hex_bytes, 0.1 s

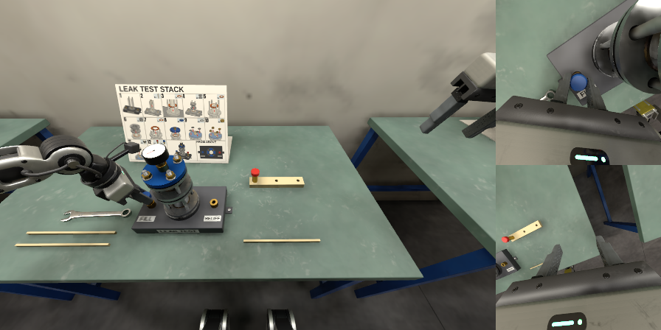R 391 179 274, 4 98 21, 98 0 -20, 64. L -303 412 271, 19 96 18, 71 0 -70, 29. Base. Head 0 46. Camera 1299, 0 72 70, 100 0 0

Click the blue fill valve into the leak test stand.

8008008008008008006A27F88087FE800800800FFB800800800800800
